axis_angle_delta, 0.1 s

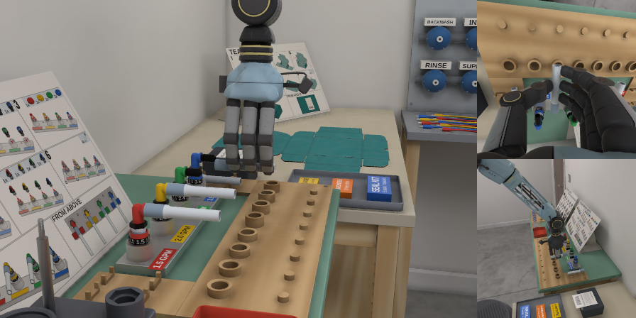R 674 -266 94, 4 13 -99, 36 92 13, 8, tips 0 -17 175, 30 14 178, 0 14 178, -30 14 178. Camera 844 692 375, -14 -95 -28, -99 15 0

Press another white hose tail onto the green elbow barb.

position: 1.6 3.5 0.0; rotation: 0.67 0.34 0.67 0.7; gripper: 0.0; thumb: 0.0 3.0 -1.6; index: 0.0 -1.8 -0.8; middle: 0.0 -1.7 -0.7; ring: 0.0 -1.8 -0.8
